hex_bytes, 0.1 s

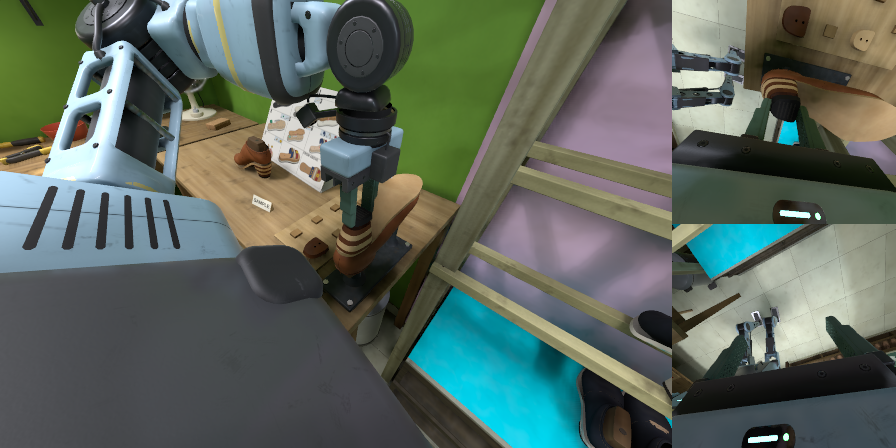R 368 115 -189, 0 100 0, 58 0 -82, 110. L 36 226 279, 1 100 1, 69 -1 72, 36. Base. Head 55 42. Camera 425, 0 67 74, 100 0 0

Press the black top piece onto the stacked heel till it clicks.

8008008008008008000007FD806818800800800C57800800800800800
